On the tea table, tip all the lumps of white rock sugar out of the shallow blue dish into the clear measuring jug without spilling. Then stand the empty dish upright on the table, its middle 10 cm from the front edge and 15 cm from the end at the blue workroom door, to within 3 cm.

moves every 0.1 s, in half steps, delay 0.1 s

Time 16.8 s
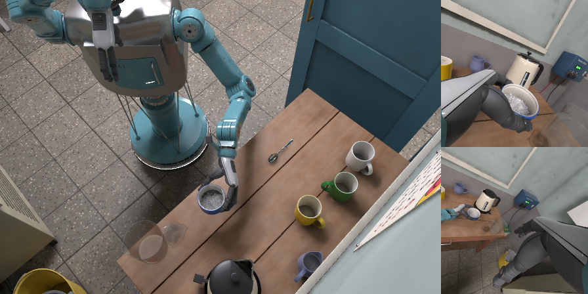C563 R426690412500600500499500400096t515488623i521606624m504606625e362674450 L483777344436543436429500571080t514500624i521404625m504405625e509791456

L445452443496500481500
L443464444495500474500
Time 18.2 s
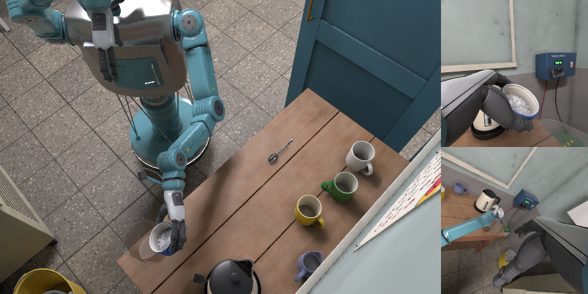C563 R426690412500600500499500400096t515488623i521606624m504606625e362675450 L452765311464564432440541569080t516500625i521404625m504405625e480773424

hold
hold
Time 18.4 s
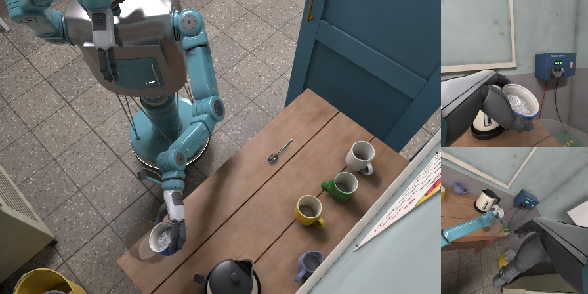C563 R426690412500600500499500400096t515488623i521606624m504606625e362675450 L452764311464564432440541569080t516500625i521404625m504405625e480773424

L500498500497500493500
L496496501497500487500t502458495
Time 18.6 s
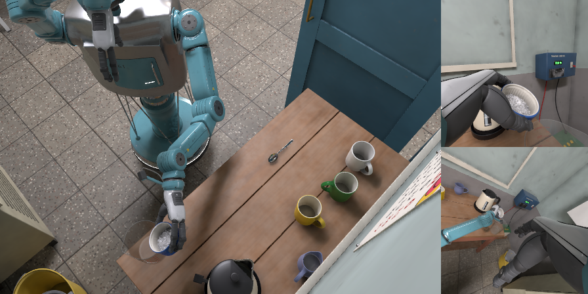C563 R426690412500600500499500400096t515488623i521606624m504606625e362675450 L452764311464563432440540569080t516500625i521404625m504405625e480773424

L491494502497500477500e503492497
L489492502494500470500e501490496
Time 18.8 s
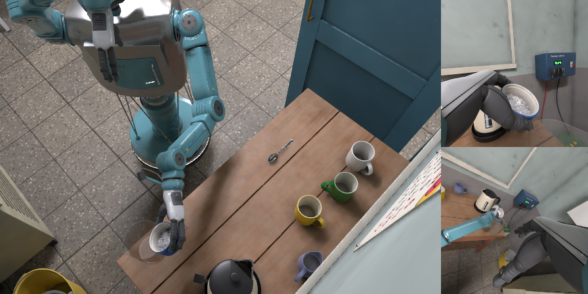C563 R426690412500600500499500400096t515488623i521606624m504606625e362675450 L452764311467564431442544569080t516500625i521404625m504405625e480773424

L489494504493500466500e499492496
L485496505494500464500
